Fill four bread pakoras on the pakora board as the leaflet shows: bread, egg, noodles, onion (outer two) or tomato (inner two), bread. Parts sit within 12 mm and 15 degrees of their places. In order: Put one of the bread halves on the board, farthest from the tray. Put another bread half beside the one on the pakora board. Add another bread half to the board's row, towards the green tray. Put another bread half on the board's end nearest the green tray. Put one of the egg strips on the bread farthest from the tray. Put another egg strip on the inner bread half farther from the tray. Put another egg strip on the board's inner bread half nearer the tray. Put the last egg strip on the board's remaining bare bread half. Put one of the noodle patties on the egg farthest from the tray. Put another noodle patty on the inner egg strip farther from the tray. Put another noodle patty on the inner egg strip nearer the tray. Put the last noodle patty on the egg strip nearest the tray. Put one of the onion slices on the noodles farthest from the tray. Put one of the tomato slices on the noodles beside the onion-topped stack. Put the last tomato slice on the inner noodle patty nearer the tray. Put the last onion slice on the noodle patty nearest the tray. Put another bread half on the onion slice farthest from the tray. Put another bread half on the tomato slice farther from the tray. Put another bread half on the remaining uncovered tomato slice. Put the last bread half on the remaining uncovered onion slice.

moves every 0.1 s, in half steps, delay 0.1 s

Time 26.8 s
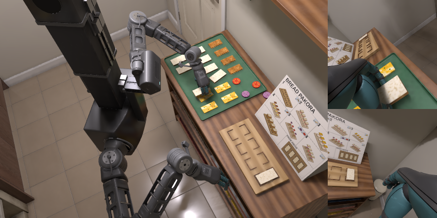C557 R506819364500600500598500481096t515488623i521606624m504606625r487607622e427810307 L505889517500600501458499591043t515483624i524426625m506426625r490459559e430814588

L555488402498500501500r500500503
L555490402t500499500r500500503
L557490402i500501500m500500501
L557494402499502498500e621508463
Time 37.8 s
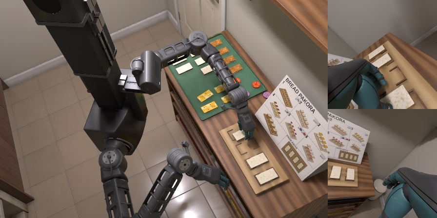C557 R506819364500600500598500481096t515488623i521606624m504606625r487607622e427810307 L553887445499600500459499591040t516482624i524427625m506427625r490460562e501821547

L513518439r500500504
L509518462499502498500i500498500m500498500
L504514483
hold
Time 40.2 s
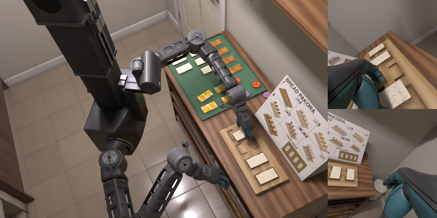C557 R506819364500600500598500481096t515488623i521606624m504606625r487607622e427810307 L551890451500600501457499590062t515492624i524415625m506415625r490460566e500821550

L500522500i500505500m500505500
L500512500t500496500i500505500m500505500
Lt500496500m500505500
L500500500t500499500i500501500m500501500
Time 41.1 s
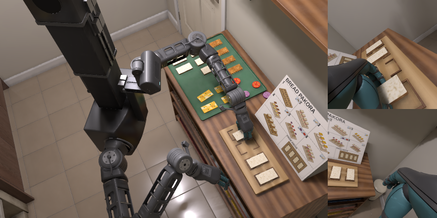C557 R506819364500600500598500481096t515488623i521606624m504606625r487607622e427810307 L551894451500600500457499590044t515482624i523423626m506423625r490459563e500824550

L500484500
L503470492t500491499r500500497
L507458478t500494499i500504499m500504499e508482488
L511460455500502500500t500496500i500503500m500502500r500499497e521482466
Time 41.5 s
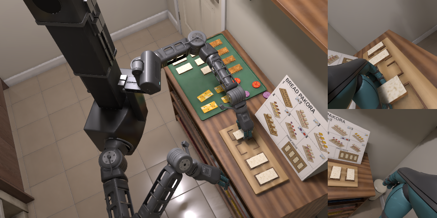C557 R506819364500600501598500481096t515488623i521606624m504606625r487607622e427809307 L552889450500600500457500590041t515482624i524425625m506425625r490459559e500822549

L517478432500504500500t501497500i500501500m500501500r500499499e532490443
L517502427500506500500t501498500r500499501e532502437
L515518439t501498500i500501500m499500500r500500503
L511528462t500499500
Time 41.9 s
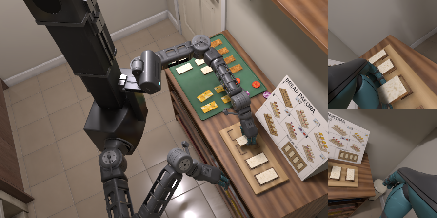C557 R506819364500600500598500481096t515488623i521606624m504606625r487607622e427809307 L555886438500600500460500592042t515482625i524425625m507425625r490458559e505821540

L506526481i500501500r500501503
L502516493499502498500t500499500i500501500
Lm501500500r500501502
Lr500500502
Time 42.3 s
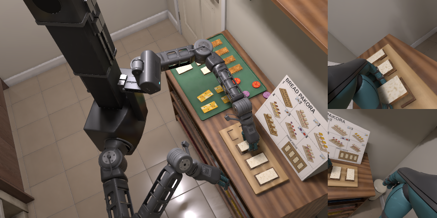C557 R506819364500600500598500481096t515488623i521606624m504606625r487607622e427809307 L556891434500600500461500592044t515483625i524425626m506424625r490459562e507823535

Lt500499500i500501500
hold
L500502500r500500501
L501510502500498500500
L501516502
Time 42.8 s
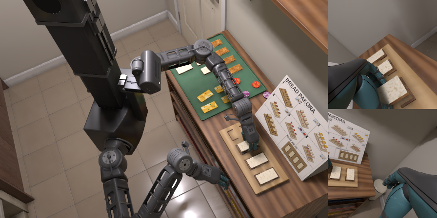C557 R506819364500600500598500481096t515488623i521606624m504606625r487607622e427809307 L556891434500600500461500592045t515484625i524424626m507424625r490459564e507823535

L501520502
L500520500
L500514500
hold
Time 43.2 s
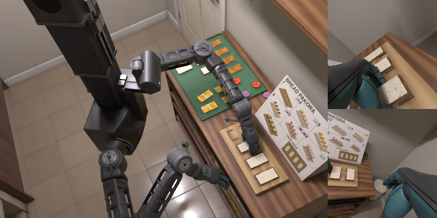C557 R506819364500600500598500481096t515488623i521606624m504606625r487607622e427809307 L556895434500600500460500592045t515484625i524424626m507424625r490459565e507825534

Lt500497500
Lm500501500r500500499
Lt500496500i499502500
L500502500t500498500i500501500
Lt500501500i501500500m500500499r500500501
L500500500t500503500i500498500m500498500r500500501
Lt500505500i500495500m500495500
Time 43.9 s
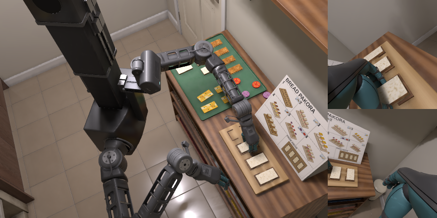C557 R506819364500600500598500481096t515488623i521606624m504606625r487607622e427809307 L556895434500600500460500592045t515484625i524424626m507424625r490459564e507825534

L500492500t500509500i500491500m500492501
L500478500i500493500m500493500r500500501
L496466517t500503500m500496500
L485462546
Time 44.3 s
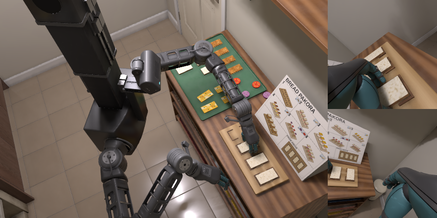C557 R506819364500600500598500481096t515488623i521606624m504606625r487607622e427809307 L556892434500600500460500592062t515493625i524416626m507415626r490459565e507824536

L477466579i499499500m500499500
L470474601501500502500e455480590
L465484611e442482597
L464488614e435488593
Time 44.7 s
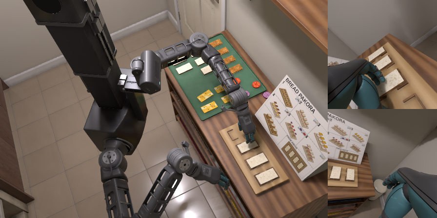C557 R506819364500600501598500481096t515488623i521606624m504606625r487607622e427809307 L552887448500600500460500592063t515492625i523415626m507414625r490459566e501821548

L464492614e427490590
L464494614500498500500
L467494615
L465498616
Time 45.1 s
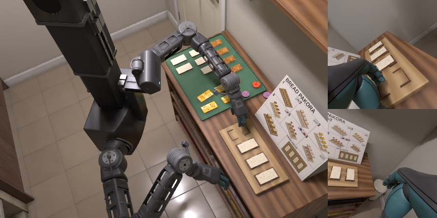C557 R506819364500600501598500481096t515488623i521606624m504606625r487607622e427809307 L544884474501600500459500591063t515492625i523415626m507414625r490459566e482819570

L465498616
L464500614
L466500613501500502500
L467502615
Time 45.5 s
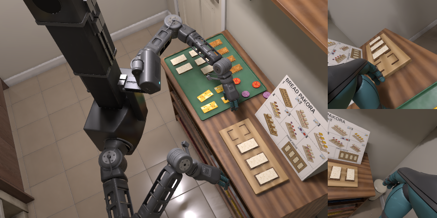C557 R506819364500600501598500481096t515488623i521606624m504606625r487607622e427809307 L537884495501600500459500591063t515492625i523415626m507414625r490459566e467817580

L467504615
L467504615
L466504613e416490521
Re504504500 L466506613e420496513
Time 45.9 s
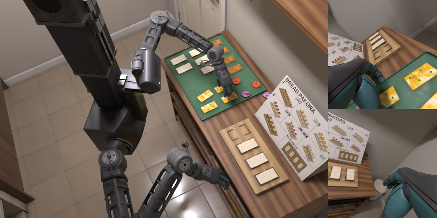C557 R506819364500600501598500481096t515488623i521606624m504606625r487607622e427809307 L530884521500600500459500591063t515492625i523415626m507414625r490459566e445814587

L467508615500498500500e426498509
L467508615e433496504
L465514616
L466516613
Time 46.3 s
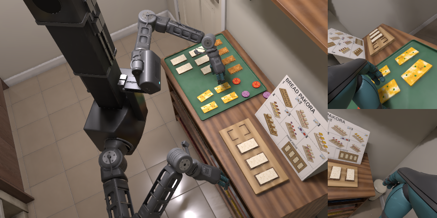C557 R506819364500600501598500481096t515488623i521606624m504606625r487607622e427810307 L523885541501600500458501591063t515492625i523414626m507414625r490459566e433813588

L469520604
L474524589
L480526565
L489526538
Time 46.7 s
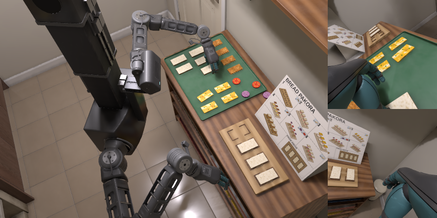C557 R506819364500600501598500481096t515488623i521606624m504606625r487607622e427810307 L517889563500600500458501591063t515492625i523414626m507414625r490459566e425813588

L497522514503498501500
hold
L500502500
hold
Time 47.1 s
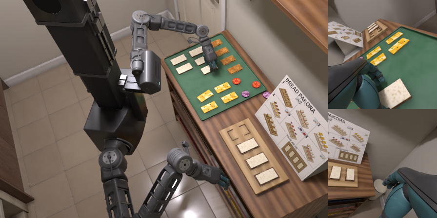C557 R506819364500600500598500481096t515488623i521606624m504606625r487607622e427810307 L515893568500600500457500590063t515492625i523414626m507414625r490459566e425813588

hold
L502516499
L501530497t500496500i500504500m500505500
L499530498t500490500i500510500
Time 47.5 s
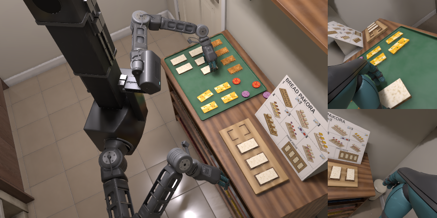C557 R506819364500600500598500481096t515488623i521606624m504606625r487607622e427810307 L515894568500600501457499590063t515492625i523414626m507414625r490459566e426813588

L499520498m500505500
L500512500t500497500i500505500m500505500
Lt500501499m500501499
Lt500497499i500503499m500501499
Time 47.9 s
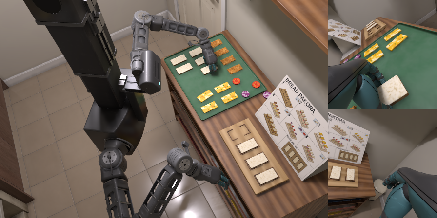C557 R506819364500600500598500481096t515488623i521606624m504606625r487607622e427810307 L515899567500600500457499591048t515485625i523423626m507420626r490459566e427814588

Lt500492499i500505499m499502499r500500497
Lt500489499i500506499m499504500
Lr500500497
L500500500t500489498i499508499m500505499r500500497
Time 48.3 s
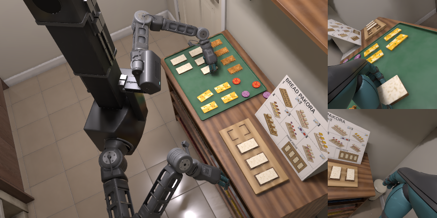C557 R506819364500600501598500481096t515488623i521606624m504606625r487607622e427810307 L515899568500600501457499590045t515483624i524424625m506423625r490459563e428814588

L500494500i499508499
L500482500t501489499i499508499m500505499r500500497
L503468486t501491499r500499497
L509460462500502500500t501492500i500506500m500503500
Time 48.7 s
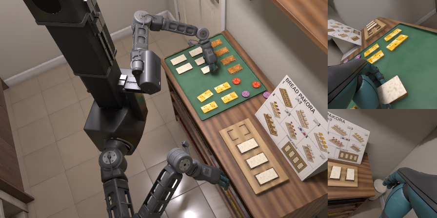C557 R506819364500600500598500481096t515488623i521606624m504606625r487607622e427810307 L515897567500600501457499590042t515482624i523425625m506424624r490459560e426813588

L518460433t501495500i500504500m500501500r500499498e507502502
L526466411t501497500i500503500e517504500
L530472397t501498499i499502499m501500500r500500501
L530480393t501499499m500499500r500500502
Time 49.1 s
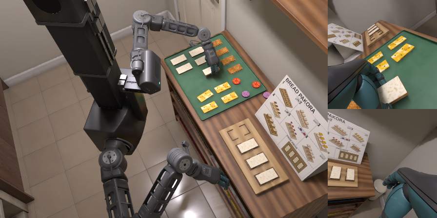C557 R506819364500600500598500481096t515488623i521606624m504606625r487607622e427810307 L519889553500600501458499591042t515482625i524426626m506425625r490458557e430813588

L530484393497502499500t500499500i500501500r500501503
L532488392t500499500r500501503
L530490393i500502500r500501503
L529492391500500500500
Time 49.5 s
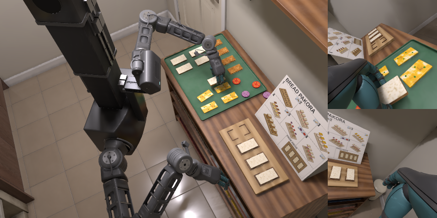C557 R506819364500600500598500481096t515488623i521606624m504606625r487607622e427810307 L526886531500600500459500591044t515483624i524425626m506424625r490459561e441814588

L529494391
L531496390500502500500r500500501
L532498392t501497500
L532498392
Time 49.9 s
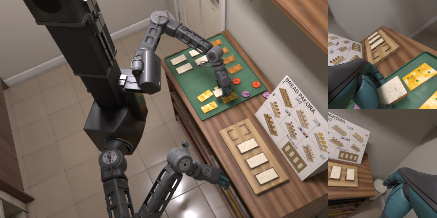C557 R506819364500600500598500481096t515488623i521606624m504606625r487607622e427810307 L531885512500600500459499591044t515484624i524425626m506424625r490459562e453816585

L530500393t501496500i500503500m500501500e588508462
L530500393r500500499e591502453
L532502392e589502447
L532506392499502498500t500497500
